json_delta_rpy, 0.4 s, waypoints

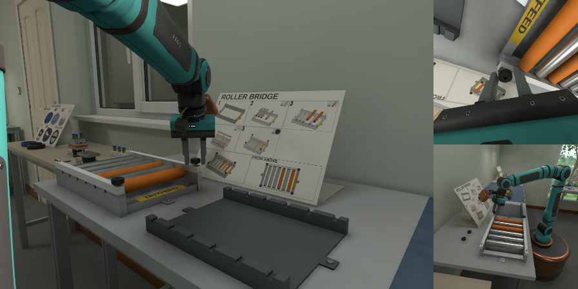R 675 140 83, 25 10 -96, -39 92 -1, 33. Camera 14 -207 248, 91 39 -16, 39 -92 -1

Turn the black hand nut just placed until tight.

{"arm": {"position": {"x": 1.5, "y": -0.3, "z": -0.1}, "rotation": {"roll": -6.1, "pitch": 14.8, "yaw": 4.0}}}
